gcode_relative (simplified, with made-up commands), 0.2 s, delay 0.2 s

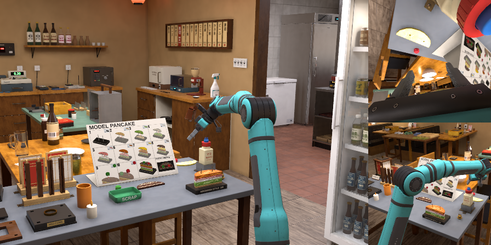R 899 -94 166, 42 49 -76, -76 65 0, 76. Base. Camera -963 861 645, 88 -43 -19, -44 -90 1

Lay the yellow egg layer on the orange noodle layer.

G91 G1 X10.0 Y-6.5 Z-28.8 A0.2 B-0.1 C11.6 S76.0
